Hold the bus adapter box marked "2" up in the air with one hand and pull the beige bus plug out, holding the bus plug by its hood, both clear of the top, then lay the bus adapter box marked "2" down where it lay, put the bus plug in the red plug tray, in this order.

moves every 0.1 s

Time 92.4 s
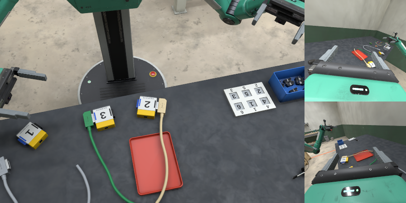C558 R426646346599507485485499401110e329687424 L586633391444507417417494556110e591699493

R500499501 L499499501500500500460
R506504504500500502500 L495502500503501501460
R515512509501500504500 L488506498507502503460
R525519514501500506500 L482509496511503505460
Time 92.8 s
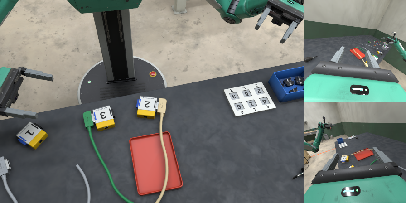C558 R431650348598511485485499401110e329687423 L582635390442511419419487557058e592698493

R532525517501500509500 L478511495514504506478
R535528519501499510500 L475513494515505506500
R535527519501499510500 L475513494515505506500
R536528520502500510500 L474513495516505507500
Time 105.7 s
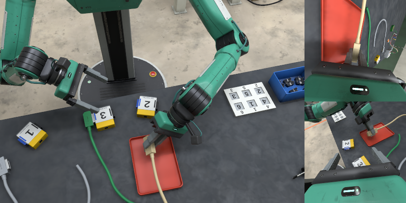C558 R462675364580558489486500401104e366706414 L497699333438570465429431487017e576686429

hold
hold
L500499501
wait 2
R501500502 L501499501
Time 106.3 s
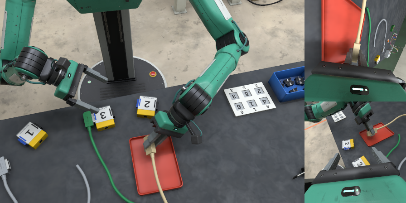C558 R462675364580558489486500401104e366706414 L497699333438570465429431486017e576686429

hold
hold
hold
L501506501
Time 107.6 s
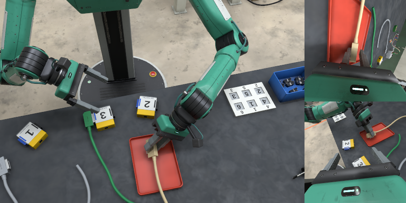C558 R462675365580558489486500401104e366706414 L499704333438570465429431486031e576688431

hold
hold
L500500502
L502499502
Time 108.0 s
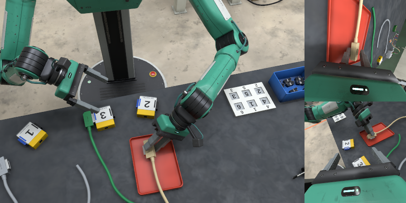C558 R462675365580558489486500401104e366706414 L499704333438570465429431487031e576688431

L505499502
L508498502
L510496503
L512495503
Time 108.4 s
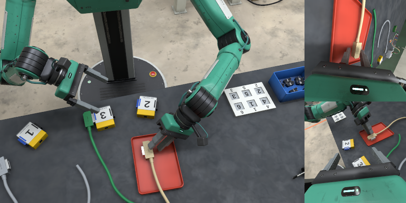C558 R462675365580558489486500401104e366706414 L503703334438570465429431486031e578687432

L513490504
L513481505500500501500
L516471508499500503500
L519464513499500505500
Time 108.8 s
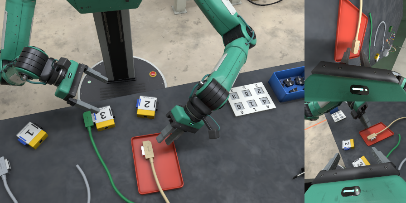C558 R462675365580558489486500401104e366706414 L510694336436568465431429487031e583684435

R500499501 L520460517499500507500e516494514
L520459519498500508500e515495516
L518463518499500508500
L516468516499500507500
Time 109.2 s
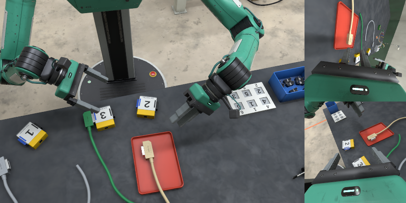C558 R462675365580558489486500401104e366706414 L519677344429560463440421488031e591681442

L510479511499501505500
L504490505
L500497501500500500500
hold
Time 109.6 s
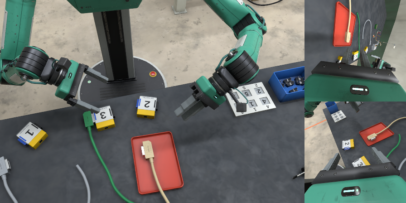C558 R462675364580558489486500401104e366706414 L521673346427558463442419489031e593680444

hold
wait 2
L498499501
hold
hold
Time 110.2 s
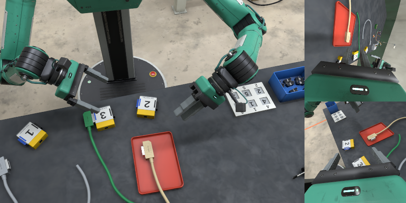C558 R462675365580558489486500401104e366706414 L520673346427558463442419489031e593680444

hold
hold
hold
hold
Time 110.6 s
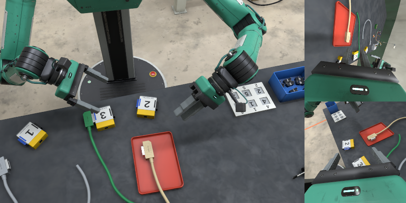C558 R462675365580558489486500401104e366706414 L520673346427558463442419489031e593680444

hold
hold
hold
hold
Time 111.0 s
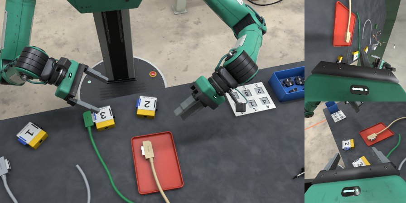C558 R462675365580558489486500401104e366706414 L520673346427558463442419489031e593680444

done
